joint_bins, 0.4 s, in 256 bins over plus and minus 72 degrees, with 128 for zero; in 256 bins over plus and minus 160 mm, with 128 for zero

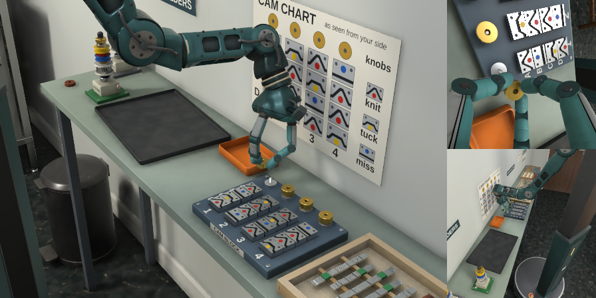R joints -28 22 64 -33 -76 -151, 456 101 79, -26 -39 -88, -96 12 24, 17, tips 0 -21 152, 7 4 146, -18 11 152. Torso joints 841. Base. Camera 462 -976 729, -7 86 -50, 100 7 -1

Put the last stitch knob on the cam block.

133 130 121 129 137 124 5 128 127 128 130 129 129 126 129 129 128 128 128 128
